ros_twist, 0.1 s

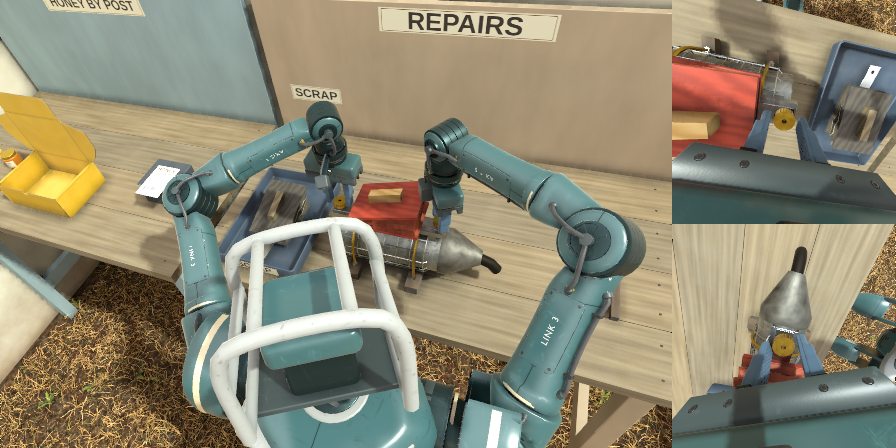R 453 -68 178, 0 1 -100, -90 -44 0, 36. L 462 156 182, 0 -1 -100, 6 100 -1, 36. Base. Camera -171 -165 921, 57 31 -76, 33 -93 -13

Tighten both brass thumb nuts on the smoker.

right_twist: {linear: {x: -0.001, y: -0.001, z: 0.118}, angular: {x: 0.03, y: -0.09, z: 0.18}}
right_gripper: {position: 0.039}
left_twist: {linear: {x: 0.000, y: 0.001, z: 0.139}, angular: {x: -0.15, y: -0.13, z: 0.43}}
left_gripper: {position: 0.070}
cmd_vel: {linear: {x: 0.000, y: 0.000}, angular: {z: 0.00}}
